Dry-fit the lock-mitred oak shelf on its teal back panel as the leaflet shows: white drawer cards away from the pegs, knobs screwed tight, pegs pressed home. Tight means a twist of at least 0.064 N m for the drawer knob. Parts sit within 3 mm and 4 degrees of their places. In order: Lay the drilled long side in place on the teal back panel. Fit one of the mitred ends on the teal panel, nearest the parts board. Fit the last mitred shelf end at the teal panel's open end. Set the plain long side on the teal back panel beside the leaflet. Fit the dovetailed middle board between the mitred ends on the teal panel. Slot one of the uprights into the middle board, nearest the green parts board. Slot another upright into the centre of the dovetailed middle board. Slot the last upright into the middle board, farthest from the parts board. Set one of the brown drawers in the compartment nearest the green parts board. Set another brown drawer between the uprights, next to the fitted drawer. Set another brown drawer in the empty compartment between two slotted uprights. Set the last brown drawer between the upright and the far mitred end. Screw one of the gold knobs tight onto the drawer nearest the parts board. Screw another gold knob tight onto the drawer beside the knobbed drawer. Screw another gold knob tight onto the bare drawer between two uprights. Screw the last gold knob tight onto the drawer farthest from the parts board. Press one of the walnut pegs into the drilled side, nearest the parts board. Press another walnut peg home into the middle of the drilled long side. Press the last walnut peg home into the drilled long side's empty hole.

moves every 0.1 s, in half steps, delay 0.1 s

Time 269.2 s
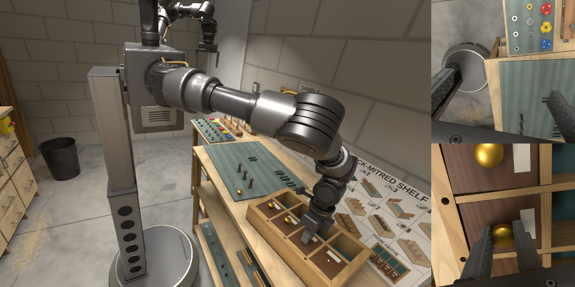C527 R594640363500600500578500563024e552530340 L489537581500600500600500508110e427468585

R500500500500606500500
R500500500500622500500
R500500500500606500500
R501500502500578500500
R501500502500554500500
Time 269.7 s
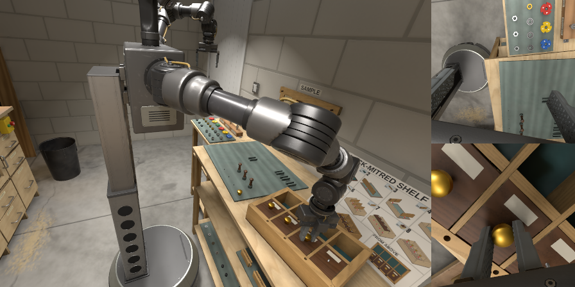C527 R593640363500600500600500492024e551534338 L489537581500600500600500508110e427468585

R501500502500544500500
R501500502502542499500
R501500502502540499500
R500500500500556500500
R500500500500586500500e500502500
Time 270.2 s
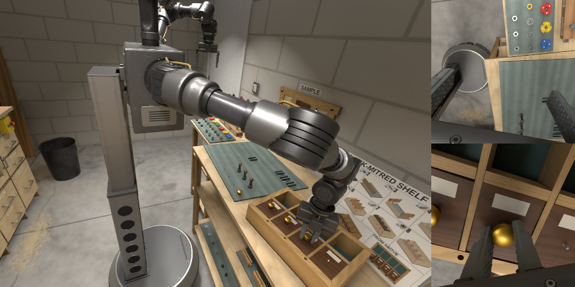C527 R594640363500600500588500453024e550536337 L489537581500600500600500508110e427468585

R500500500500610500500
R500500500500620500500
R500500500500624500500
R500500500500624500500
R500500500500608500500
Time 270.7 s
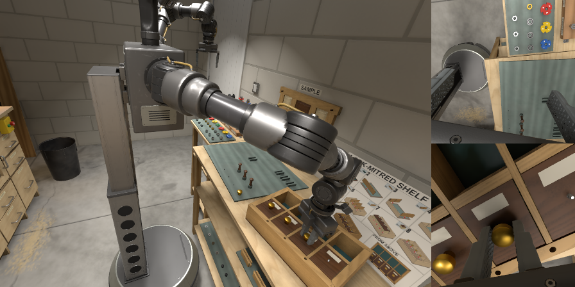C527 R594640363500600500520500402024e549538337 L489537581500600500600500508110e427467586

R500500500500578500500
R500500500500552500500
R500500500500542500500
R500500500500540500500
R500500500500540500500
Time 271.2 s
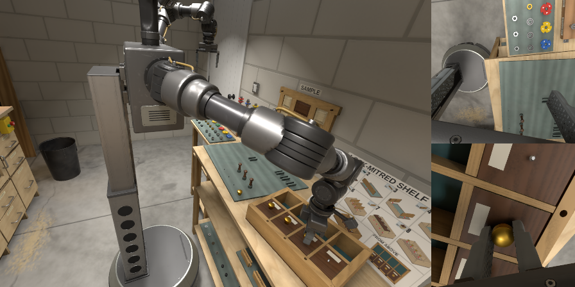C527 R594640363500600500457500410024e548540336 L489537581500600500600500508110e427467586

R500500500500558500500
R500500500500588500500e500502500
R500500500500612500500
R500500500500620500500
R500500500500624500500
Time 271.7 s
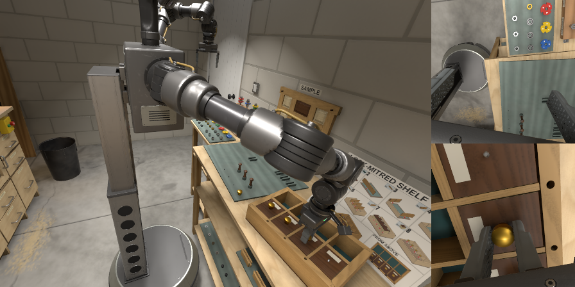C527 R594640363500600500413500450024e548541336 L489537581500600500600500508110e427468585

R500500500500624500500
R500500500500624500500e500502500
R500500500500624500500
R500500500500624500500
R500500500500624500500
